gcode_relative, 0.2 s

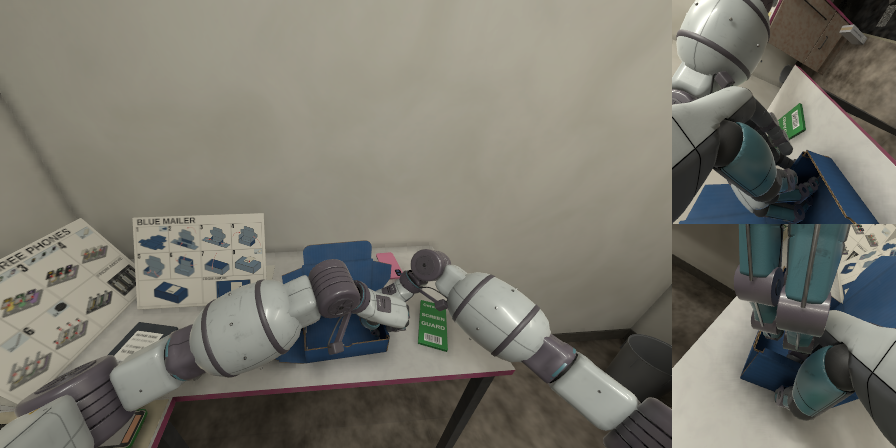R 669 -137 23, -1 0 -100, 0 100 0, 4, tips 20 47 152, 29 69 154, 5 73 152. L 613 -124 118, 43 -4 -90, 1 100 -3, 21, tips 21 -37 153, 30 -78 155, 6 -79 155. Base. Head -1 31. Camera 191 -1 674, 86 -1 -52, -1 -100 0

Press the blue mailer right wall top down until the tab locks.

T1 G91 G1 X0.0 Y0.0 Z0.0 A0.0 B0.0 C0.0 S0.0
T2 G91 G1 X-0.3 Y0.0 Z0.3 A0.0 B0.0 C0.0 S20.9
